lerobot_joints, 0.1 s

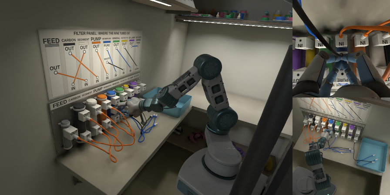R joints 54 -104 21 124 33 -20 -12, 615 137 998, 86 23 -45, 15 74 66, 5, tips 0 -14 155, 16 0 156, 0 10 153, -6 0 152. Torso joints 579. Base. Camera -102 664 1472, 64 -65 -40, -68 -72 8
{"j1.pos": 53.8, "j2.pos": -103.5, "j3.pos": 21.2, "j4.pos": 124.4, "j5.pos": 33.1, "j6.pos": -20.3, "j7.pos": -12.4, "grip.pos": 3, "thumb_x.pos": 0.0, "thumb_y.pos": -14.1, "thumb_z.pos": 155.2, "index_x.pos": 16.3, "index_y.pos": 0.0, "index_z.pos": 155.8, "middle_x.pos": 0.0, "middle_y.pos": 9.5, "middle_z.pos": 152.6, "ring_x.pos": -6.0, "ring_y.pos": 0.0, "ring_z.pos": 151.7, "t1.pos": 578.6, "forward.pos": 0.0, "left.pos": 0.0, "turn_left.pos": 0.0}

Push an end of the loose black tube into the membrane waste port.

{"j1.pos": 52.5, "j2.pos": -100.7, "j3.pos": 22.0, "j4.pos": 122.0, "j5.pos": 31.5, "j6.pos": -19.6, "j7.pos": -14.4, "grip.pos": 0, "thumb_x.pos": 0.0, "thumb_y.pos": 17.9, "thumb_z.pos": 131.2, "index_x.pos": -29.7, "index_y.pos": 0.0, "index_z.pos": 114.1, "middle_x.pos": 0.0, "middle_y.pos": -28.4, "middle_z.pos": 115.7, "ring_x.pos": 30.2, "ring_y.pos": 0.0, "ring_z.pos": 116.0, "t1.pos": 578.6, "forward.pos": -0.1, "left.pos": 0.0, "turn_left.pos": 0.0}
